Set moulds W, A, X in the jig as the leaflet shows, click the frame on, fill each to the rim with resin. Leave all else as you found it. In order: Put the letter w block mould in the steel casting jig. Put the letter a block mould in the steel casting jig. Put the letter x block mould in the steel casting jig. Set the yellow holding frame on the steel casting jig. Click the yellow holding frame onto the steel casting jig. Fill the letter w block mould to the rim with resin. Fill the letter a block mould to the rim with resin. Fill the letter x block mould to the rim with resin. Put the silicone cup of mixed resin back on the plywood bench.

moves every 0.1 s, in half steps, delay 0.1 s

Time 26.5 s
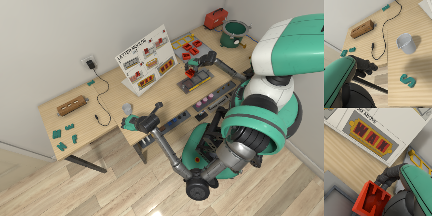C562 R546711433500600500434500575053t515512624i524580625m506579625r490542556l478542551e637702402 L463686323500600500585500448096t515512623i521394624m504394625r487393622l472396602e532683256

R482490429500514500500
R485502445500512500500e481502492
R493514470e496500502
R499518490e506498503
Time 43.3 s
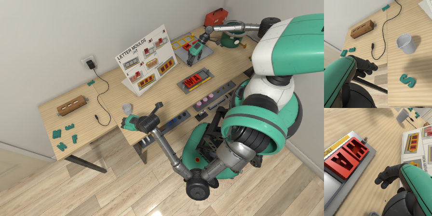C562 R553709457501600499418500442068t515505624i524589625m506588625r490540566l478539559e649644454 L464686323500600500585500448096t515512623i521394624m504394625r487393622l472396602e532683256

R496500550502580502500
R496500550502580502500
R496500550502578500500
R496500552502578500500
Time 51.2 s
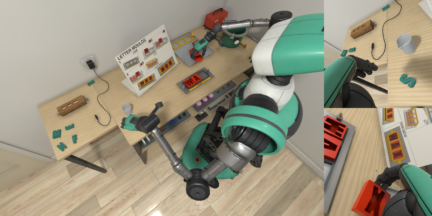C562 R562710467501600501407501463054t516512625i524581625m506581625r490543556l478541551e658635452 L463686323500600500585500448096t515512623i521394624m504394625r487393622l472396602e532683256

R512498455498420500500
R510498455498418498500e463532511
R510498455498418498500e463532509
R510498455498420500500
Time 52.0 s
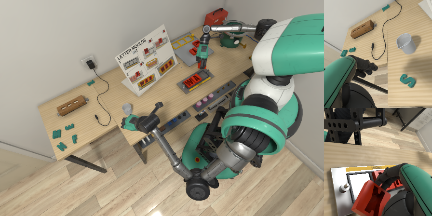C562 R567709449499600500493500400054t516512625i524581625m506581625r490543556l478541551e646647454 L464686323500600500585500448096t515512623i521394624m504394625r487393622l472396602e532683256

R510496453500420498500
R510502457498426498500
R509512463500438498500
R506522475500456498500
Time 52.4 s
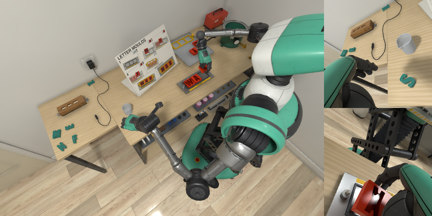C562 R570709440500600500545500411054t516512625i524581625m506581625r490543556l478541551e638652455 L463686323500600500585500448096t515512623i521394624m504394625r487393622l472396602e532683256

R503528488500478500500e484508499
R500524496
R500512500500500500500t500514498
R500502500
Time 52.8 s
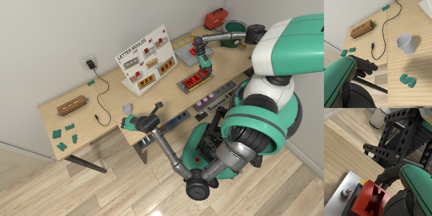C562 R570714438500600500558500418054t516512625i524581625m506581625r490543556l478541551e634654454 L463686323500600500585500448096t515512623i521394624m504394625r487393622l472396602e532683256

hold
hold
R498502500504500496500
R498504498507500489500
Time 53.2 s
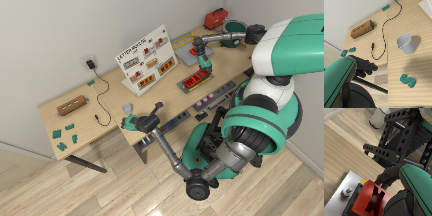C562 R570714438500600500558500418054t516512624i524581625m506581625r490543556l478541551e634654454 L463686323500600500585500448096t515512623i521394624m504394625r487393622l472396602e532683256

R496508498509498485500
R496510496509498485500
R496512498507498489500
R498514498505500494500
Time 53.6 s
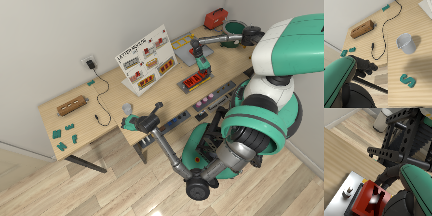C562 R570716438510599506559499419054t515512624i524581625m506581625r490543556l478541551e629657454 L463686323500600500585500448096t515512623i521394624m504394625r487393622l472396602e532683256

R500514500
R500512500
R500510500
R498510498
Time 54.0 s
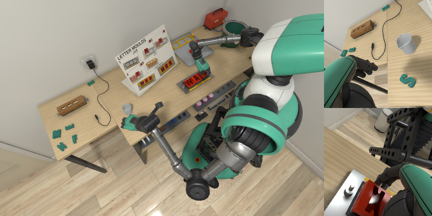C562 R570719438511599508558500419054t515512624i524581625m506581625r490543556l478541551e628658453 L464686323500600500585500448096t515512623i521394624m504394625r487393622l472396602e532683256

R498506496498500502500
R496504496496500504500
R500502500495500508500
R502504502493500513500
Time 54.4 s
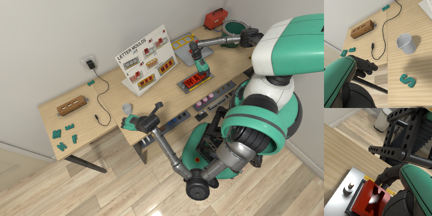C562 R569720437510599506558499419054t516512624i524581625m506581625r490543556l478541551e627659453 L464686323500600500585500448096t515512623i521394624m504394625r487393622l472396602e532683256

R504504502491500515500
R504506502491500513500t499510499i500495499m500495499
R502504502495500508500t500504500i500498500m500499500
Rt501500500i500501500m500501500
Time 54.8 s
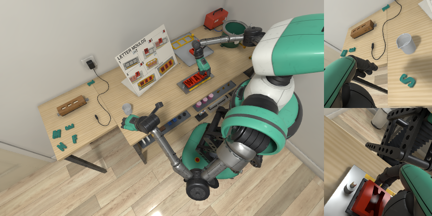C562 R570721437501600500558500419054t516511624i524581625m506581625r490543556l478541551e632658453 L464686323500600500585500448096t515512623i521394624m504394625r487393622l472396602e532683256

Rt500499500i500502500m500502500
Rt500499500i500502500m500503500
Rt500498500i500502500m500503501
Rt500495500i500505500m500507501r500499501l500499501
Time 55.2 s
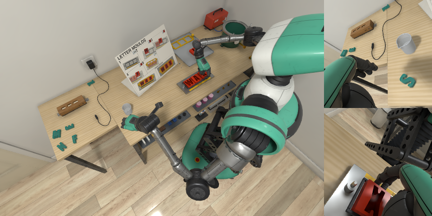C562 R569721438500600500558500419058t516509624i524583625m506582624r490543556l478541551e632657453 L463686323500600500585500448096t515512623i521394624m504394625r487393622l472396602e532683256

Rt499492500i500508500m500512501r500497503
Rm500513501r500498506l500499504
Rt499496500m500507500r500499504l501499504
Rm499500500r500500503l501499506
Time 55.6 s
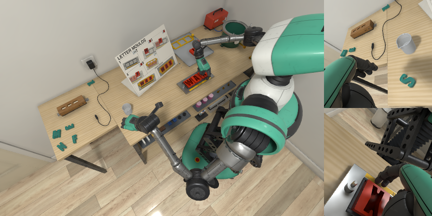C562 R569721438500600500558500419075t515502624i524591625m507594625r490540560l478540553e632657453 L463686323500600500585500448096t515512623i521394624m504394625r487393622l472396602e532683256

Rm500497500r500500502
Rr500500502l501500504
Rt500501500r500500502
Rr500500502
Rr500500502l500500501
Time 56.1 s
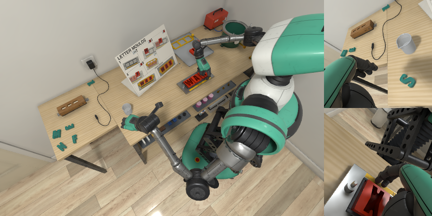C562 R569721438500600500558500419075t515502624i524591625m506592625r490540564l479539559e632657453 L463686323500600500585500448096t515512623i521394624m504394625r487393622l472396602e532683256

Rr500500502
hold
R500488500t500495500i500505500m500505500
R500466500
R500454500
R500460500
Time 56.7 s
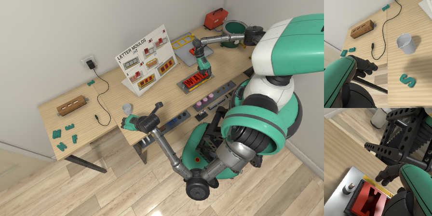C562 R569717438500600500559500419083t515497624i524596625m507596626r490540566l479539560e633657454 L463686323500600500585500448096t515512623i521394624m504394625r487393622l472396602e532683256

R502474500
hold
hold
hold
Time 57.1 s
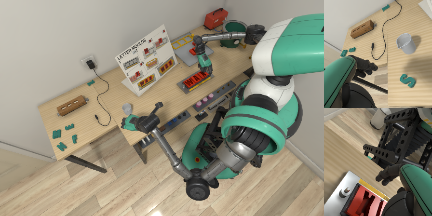C562 R570713438500600500558500419084t515497624i524596625m507597625r490540566l479539560e633655454 L463686323500600500585500448096t515512623i521394624m504394625r487393622l472396602e532683256

hold
Rt500499500i498502500m499494499
Rt500496500i496505500m498473492
Rt500493499i493508499m499452470
Rt500493499i493507499m500456455
Rt500495499m502475462
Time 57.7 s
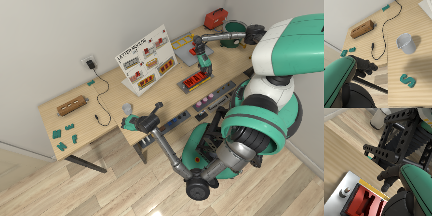C562 R570713438500600500558500419077t515493624i520602625m504569616r490540566l479539560e633655454 L463686323500600500585500448096t515512623i521394624m504394625r487393622l472396602e532683256

Rm501493480
Rm500498493
Rm500499495
R498498502500502500500t500502501i499497501m500500496
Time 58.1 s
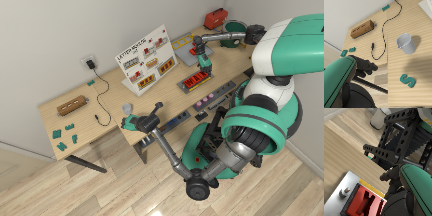C562 R570713438500600500558500419070t515488623i516604624m506544578r490540566l479539560e633655454 L463686323500600500585500448096t515512623i521394624m504394625r487393622l472396602e532683256

R495490512500512500500t500508501i499492501
R492482527500526500500t500512501i500488501
R486486549500548500500t500514501i500489498
R482494570500568500500i500490492
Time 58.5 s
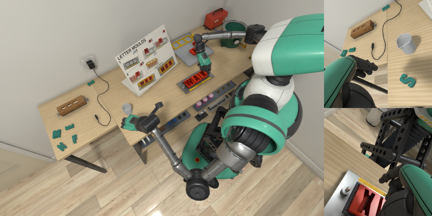C562 R569711440500600500552500414061t515493624i515595626m506544574r490540566l479539560e634654454 L463686323500600500585500448096t515512623i521394624m504394625r487393622l472396602e532683256

R481500580500578500500i500489485
R479500580500578502500t500500497i501489484
R479502580502578502500t500504493i501490489e518484502
R479502580502578502500t501510486i502490496
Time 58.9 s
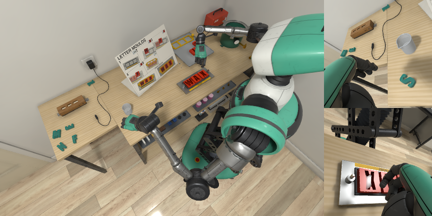C562 R564710455500600499504499400042t515504625i515579612m506544574r490540566l479539560e637652455 L463686323500600500585500448096t515512623i521394624m504394625r487393622l472396602e532683256

R479500580502580500500t501511484
R479500580502580502500t501510487
R479502580502578502500t500509494i500496500
R479502580502578502500t501510498
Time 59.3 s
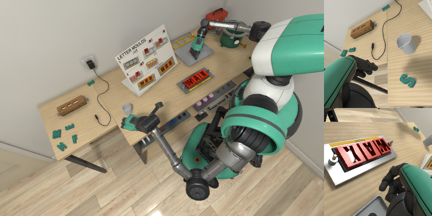C562 R560710469501600500457500410027t516515610i517570608m506544574r490540566l479539560e640650455 L463686323500600500585500448096t515512623i521394624m504394625r487393622l472396602e532683256

R477500580502578502500t500504500
R477500580502578502500
R479502580502578500500t500502500
R479502580502580500500
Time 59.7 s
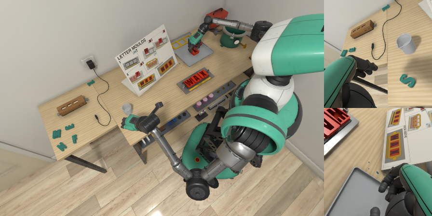C562 R555711487500600499413500451017t517523607i517567608m506544574r490540566l479539560e641650455 L463686323500600500585500448096t515512623i521394624m504394625r487393622l472396602e532683256

R476502578502580500500t501504500e496492502
R476502578502578502500t500501499i500497499l500500499
R477500580504578502500t500501500i500499500l500499500
R476500578504580500500t500501499i500498499l500500499
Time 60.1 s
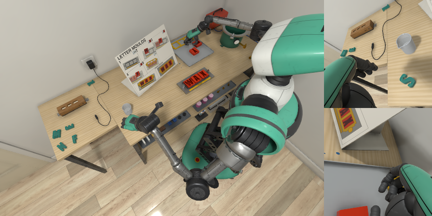C562 R550711503500600499400500504013t517527607i517567608m506544574r490540566l479539560e640649455 L464686323500600500585500448096t515512623i521394624m504394625r487393622l472396602e532683256

R476500578504580500500t500501500i500501500l501500500
R476504576504576500500
R479514566504566500500
R484522550502552500500
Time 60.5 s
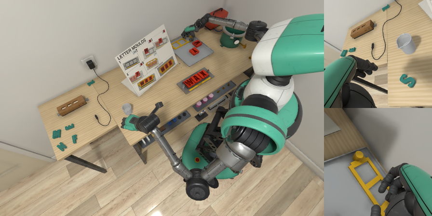C562 R546711519500600499417500555012t517528606i517566607m506544574r490540566l479539559e632650456 L464686323500600500585500448096t515512623i521394624m504394625r487393622l472396602e532683256

R490530527502530500500
R495528510
R498520502
R500508500
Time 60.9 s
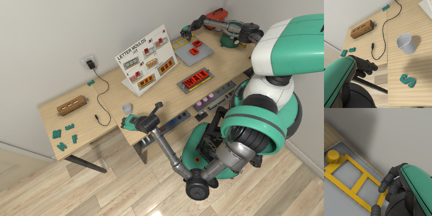C562 R544717526500600499432500574012t517528606i517567607m506544574r490540566l479539559e624653455 L463686323500600500585500448096t515512623i521394624m504394625r487393622l472396602e532683256

hold
hold
hold
R500510498t500501500i500499500
R500520498500502500500t500503499i500497499m500500499r500500499l500500499
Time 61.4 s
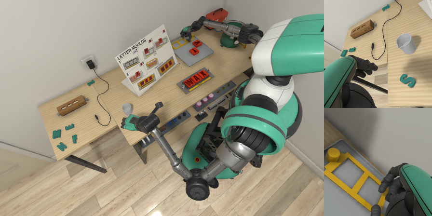C562 R543718526500600500432500573012t517528606i517567607m506544574r490540566l479539559e624653455 L463686323500600500585500448096t515512623i521394624m504394625r487393622l472396602e532683256

R500530498t500501500i500499500m500500501r500500501l499500500
R500532500t500503499i500497499m500500499r500500499l500500499
R500532498t500500501i500499501m500500501r500500501l500500501
R500528498t500501500i500498500m500500499r500500499l501500500
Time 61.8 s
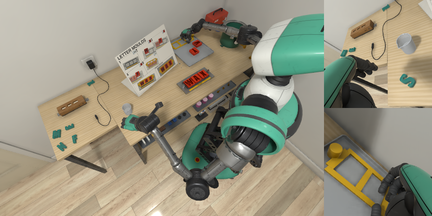C562 R543723526500600500433500574009t517530606i518565607m506543574r490540566l478539559e622655454 L463686323500600500585500448096t515512623i521394624m504394625r487393622l472396602e532683256

R500522500t500498501i500501501m500500501r500500501l500500501
R500516500t500499500i500501500
R500508500i500501500
hold
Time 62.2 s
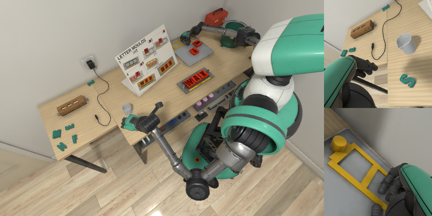C562 R543728526500600500433500574009t517529606i518565608m506543574r490540566l479539560e620657453 L463686323500600500585500448096t515512623i521394624m504394625r487393622l472396602e532683256

Ri500499500
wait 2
R500500500
R500502500
hold
R500502498
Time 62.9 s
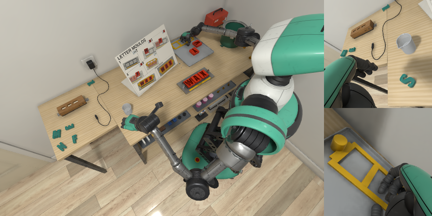C562 R543728526500600500433500574009t517529606i518565608m506543574r490540566l478539560e620658453 L463686323500600500585500448096t515512623i521394624m504394625r487393622l472396602e532683256

Rt500505500i500495500
hold
Ri501495500
Ri501495500
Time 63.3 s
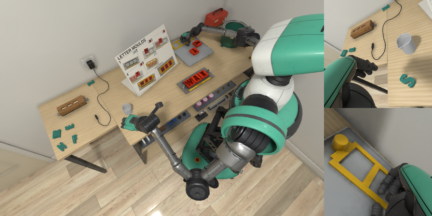C562 R543729526500600500433500574005t517532606i518562608m506543574r490540566l478539560e620658453 L463686323500600500585500448096t515512623i521394624m504394625r487393622l472396602e532683256

Ri501495500
Rt500501500i500495500
Rt501502500i500501500
R500502500t501500499i500498499r500500499
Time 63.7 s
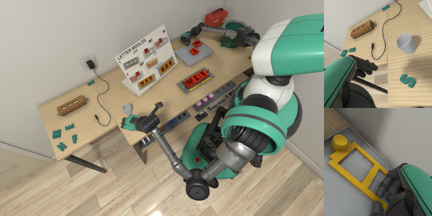C562 R543729526500600500433500574001t517534607i519556609m506543574r490540566l478539560e620658453 L463686323500600500585500448096t515512623i521394624m504394625r487393622l472396602e532683256

Rt501503498i501495497m500500498r500500498l501500498
R500502500t500505497i501492496m500500497r500500497
Rt500507497m500500497r500500497l501500497
Rt501508496i502492496m500500497r500500497l501500497
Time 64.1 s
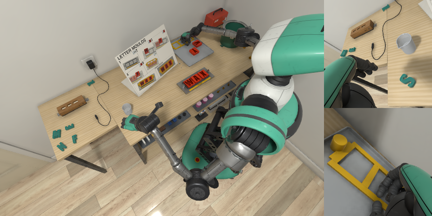C562 R543729526500600500433500574000t518534606i519556608m506543572r490540564l479539558e620658453 L463686323500600500585500448096t515512623i521394624m504394625r487393622l472396602e532683256

R502502500m500500497r500500497
Rm500500497r500500497l500500498
R500502500m500500497r500500497l500500498
hold
Rm500500497r500501497l500501498
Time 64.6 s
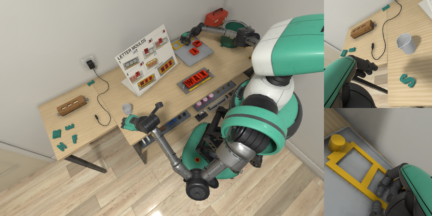C562 R543729526500600500433500574000t518534606i520556608m506543568r490540560l479539554e620658453 L464686323500600500585500448096t515512623i521394624m504394625r487393622l472396602e532683256

hold
Rm500500497l500501498
hold
Rm500501498r500501499l500501499
R500500500t500510495i501490494
R500496500t501516491i502484490m500501500r499502499
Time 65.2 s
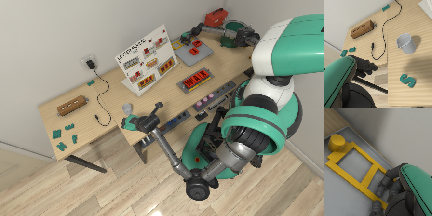C562 R543729526500600500433500574001t518534606i520556608m506544563r490541557l478541552e620658453 L464686323500600500585500448096t515512623i521394624m504394625r487393622l472396602e532683256

R500492500t501521488i502480486
R500484500t502520488
R500478500t504521487i504479485m500500499
R498470500i504479484
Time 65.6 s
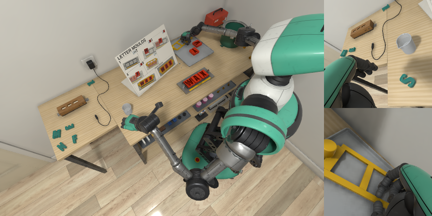C562 R543727526500600500433500574000t516535606i519556609m506545564r490543557l478541552e621657453 L463686323500600500585500448096t515512623i521394624m504394625r487393622l472396602e532683256

R498466500r500501499l500501499
R500466500i505479483
R500470500
R500482498
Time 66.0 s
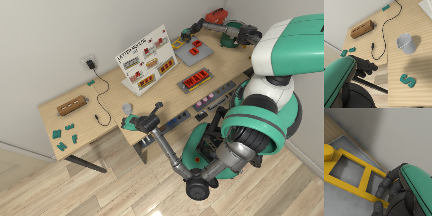C562 R543721526500600500433500574000t515535606i519556610m506545563r490543556l478542551e623655454 L463686323500600500585500448096t515512623i521394624m504394625r487393622l472396602e532683256

hold
hold
hold
R504482498
R511468491500502500500
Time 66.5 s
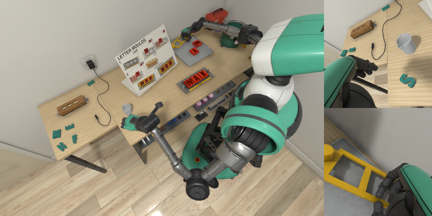C562 R543719526500600500433500574000t515535606i519556610m506545563r490543556l478542551e624654454 L463686323500600500585500448096t515512623i521394624m504394625r487393622l472396602e532683256

R532462475502504500500
R555474457502506502500
R570484448500506502500
R572492444498506502500
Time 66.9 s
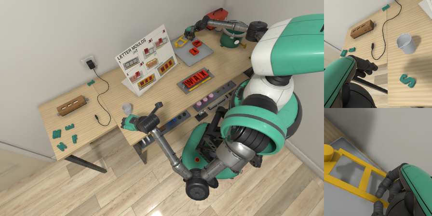C562 R551713520499600502435498576000t515535606i519556610m506545563r490543556l478542551e635650455 L463686323500600500585500448096t515512623i521394624m504394625r487393622l472396602e532683256

R572496444498506502500
R572498444500506502500
R572500444500506502500
R571500442498506502500
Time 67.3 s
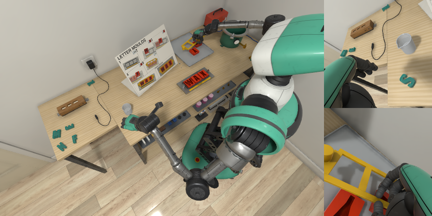C562 R565713509498600502439497579000t515535606i519556610m506545563r490543556l478542551e653640453 L463686323500600500585500448096t515512623i521394624m504394625r487393622l472396602e532683256

R568498446498506502500
R564498450498506502500t506521488i505479482
R553500457498506500500
R541500468498504500500
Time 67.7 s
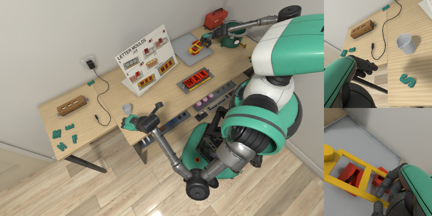C562 R579713498496600502442496581000t516535606i519556610m506545563r490543556l478542551e664627449 L464686323500600500585500448096t515512623i521394624m504394625r487393622l472396602e532683256

R521498482
R509500493
R500500500500500500500
R500500500
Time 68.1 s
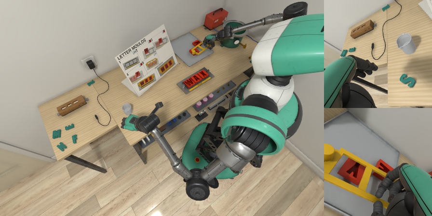C562 R583713495496600501443497582000t516535606i519556610m506545563r490543556l478542551e667622446 L464686323500600500585500448096t515512623i521394624m504394625r487393622l472396602e532683256

hold
hold
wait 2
B501506502
B503517506
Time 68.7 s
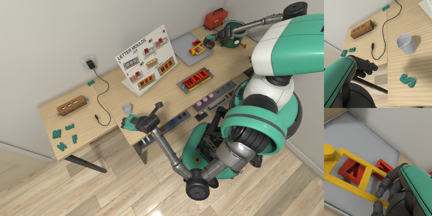C562 R583713495496600501443497582000t516535606i519556610m506545563r490543556l478542551e667622446 L463686323500600500585500448096t515512623i521394624m504394625r487393622l472396602e532683256

B505531510
B507542514
B508552517
Ri505479481 B509560519
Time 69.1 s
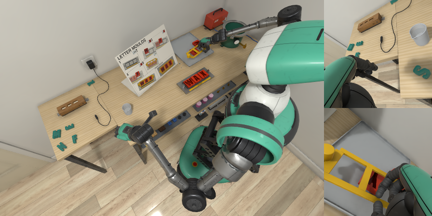C562 R569713484496600501441497580000t516535606i519556610m506545563r490543556l478542551e657622439 L455686308499600500587500451096t515512623i521394624m504394625r487393622l472396602e527683246

B510565521
B510568522
B510568523
B510565521
